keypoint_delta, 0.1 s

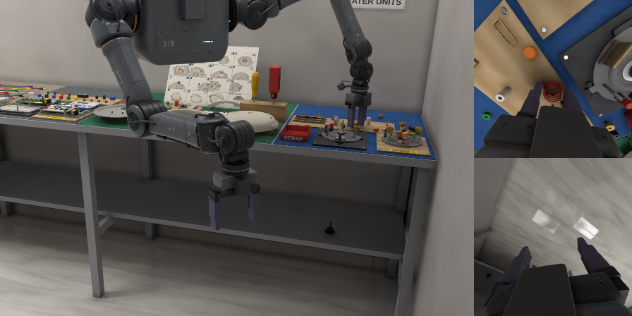R 4 534 1059, 0 100 0, -86 0 -50, 94. L 480 502 1848, 0 100 0, -87 0 -50, 44. Base. Camera 531, 1 34 94, 100 -2 0

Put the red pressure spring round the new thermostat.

R500500500 L500500500511500507489500494 B500500500
